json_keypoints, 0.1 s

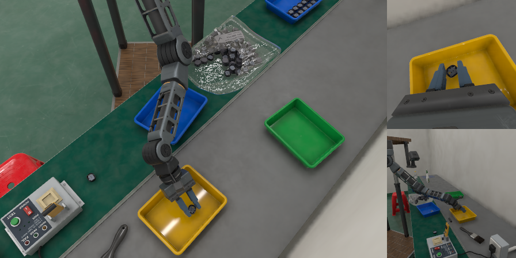R 1005 208 55, 58 46 -67, 62 -79 0, 29. Camera 1264 204 1052, -48 1 -88, 2 100 0
{"arm": {"points": [935.0, 153.6, 136.0, 989.9, 227.6, 55.4, 1020.3, 188.9, 55.6]}}

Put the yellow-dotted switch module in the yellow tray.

{"arm": {"points": [935.2, 153.2, 124.0, 998.9, 216.1, 43.4, 1011.8, 199.7, 43.5]}}
